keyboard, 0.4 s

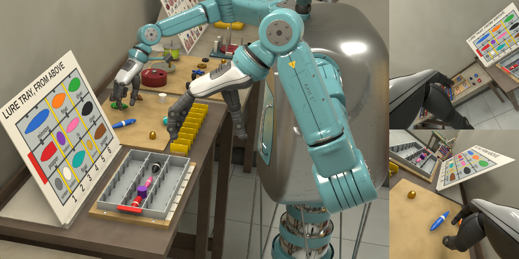R -167 837 1808, -2 100 -3, -64 -3 -76, 19, tips 15 23 124, 15 71 125, 7 43 74. L 50 511 1007, 0 100 0, 100 0 -1, 96, tips 15 12 123, 21 -106 124, 4 -106 125. Base. Camera 900, 2 45 89, 100 -5 0

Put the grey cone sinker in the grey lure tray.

R> a34 f3 w88 e13
